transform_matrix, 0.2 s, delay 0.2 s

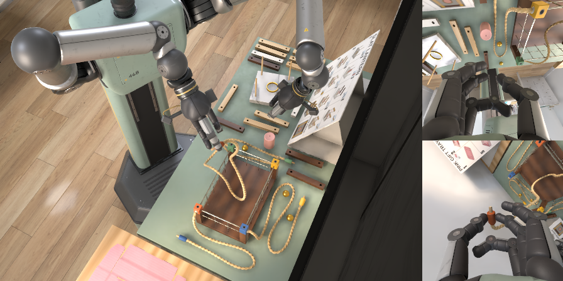R 513 0 424, 70 5 -71, -69 29 -66, 12, tips 0 -17 147, 23 24 147, 0 12 147, -23 -21 97. L 420 280 230, -35 -28 -89, 38 -91 14, 15, tips 0 16 145, 23 -19 146, 0 -16 147, -23 22 98. Base. Camera 1058 -305 1442, -46 25 -85, 55 83 -6
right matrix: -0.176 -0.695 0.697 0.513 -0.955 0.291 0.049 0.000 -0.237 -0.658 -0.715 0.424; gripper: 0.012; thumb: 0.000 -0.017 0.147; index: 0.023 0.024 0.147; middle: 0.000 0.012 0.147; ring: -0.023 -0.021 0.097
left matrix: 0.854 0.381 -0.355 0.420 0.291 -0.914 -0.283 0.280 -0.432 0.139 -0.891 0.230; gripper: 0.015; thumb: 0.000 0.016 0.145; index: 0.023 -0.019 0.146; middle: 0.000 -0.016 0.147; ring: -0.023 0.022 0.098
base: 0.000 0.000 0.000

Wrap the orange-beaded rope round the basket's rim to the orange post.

right matrix: -0.179 -0.698 0.694 0.513 -0.955 0.292 0.047 0.001 -0.235 -0.654 -0.719 0.424; gripper: 0.000; thumb: 0.000 -0.014 0.146; index: 0.023 0.025 0.147; middle: 0.000 0.005 0.144; ring: -0.023 -0.021 0.098
left matrix: 0.854 0.381 -0.355 0.419 0.290 -0.914 -0.283 0.280 -0.432 0.139 -0.891 0.230; middle: 0.000 -0.016 0.146
